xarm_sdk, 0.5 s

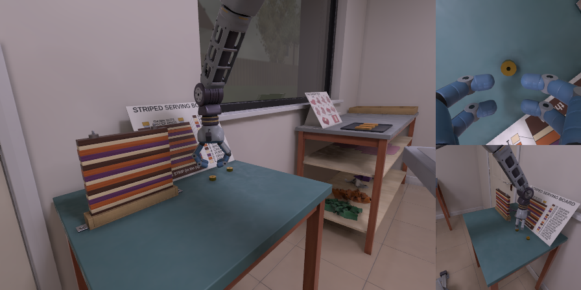R 762 -287 886, -1 1 -100, 88 47 -1, 30, tips 19 -23 130, 18 23 130, -18 23 130, -18 -23 130. Base. Camera 385 331 1132, 48 -85 -23, -87 -49 -4
arm.set_servo_cartesian([762.3, -286.7, 885.8, -179.5, -0.6, 117.9])
arm.set_gripper_position(200)
arm.move_thumb(18.5, -23.1, 130.4)
arm.move_index(18.4, 22.6, 130.1)
arm.move_middle(-18.4, 23.1, 130.4)
arm.move_ring(-18.4, -22.8, 130.2)
base.move(0.0, 0.0, 0.0)

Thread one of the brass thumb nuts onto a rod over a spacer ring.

arm.set_servo_cartesian([762.0, -286.4, 872.0, -179.6, -0.3, 115.9])
arm.set_gripper_position(199)
arm.move_thumb(18.5, -23.0, 130.4)
arm.move_index(18.4, 23.0, 130.0)
arm.move_middle(-18.4, 22.8, 130.2)
arm.move_ring(-18.4, -23.0, 130.0)
base.move(0.0, -0.1, 0.0)
